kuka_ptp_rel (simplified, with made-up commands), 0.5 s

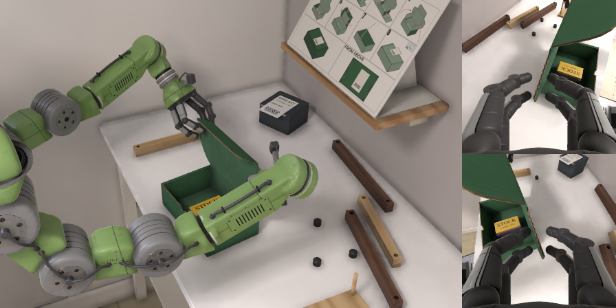R joints 14 29 42 43 92 -125 67, 681 -155 180, 26 68 -68, 93 -36 0, 23, tips 18 -20 147, 18 19 147, -18 19 147, -18 -19 147. L joints 13 29 55 22 87 -119 57, 685 144 180, 24 -69 -68, -95 -33 0, 23, tips 18 20 147, 18 -19 146, -18 -21 147, -18 19 146. Torso joints 695. Base. Camera -34 -1064 1125, 45 67 -59, 83 -56 0

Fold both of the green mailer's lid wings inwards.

R: PTP_REL {A1 0.00, A2 0.09, A3 -0.09, A4 -0.07, A5 -0.04, A6 0.05, A7 -0.06}
R: GRIP(9.7)
R: SET_thumb({thumb_x 0.0, thumb_y 9.1, thumb_z -0.3})
R: SET_index({index_x 0.0, index_y -7.4, index_z -0.1})
R: SET_middle({middle_x 0.0, middle_y -7.1, middle_z 0.0})
R: SET_ring({ring_x 0.0, ring_y 7.4, ring_z -0.1})
L: PTP_REL {A1 -0.01, A2 0.10, A3 -0.11, A4 -0.04, A5 -0.04, A6 0.05, A7 -0.04}
L: GRIP(11.1)
L: SET_thumb({thumb_x 0.0, thumb_y -7.3, thumb_z 0.1})
L: SET_index({index_x 0.0, index_y 7.1, index_z -0.1})
L: SET_middle({middle_x 0.0, middle_y 9.2, middle_z -1.2})
L: SET_ring({ring_x 0.0, ring_y -6.0, ring_z -0.1})
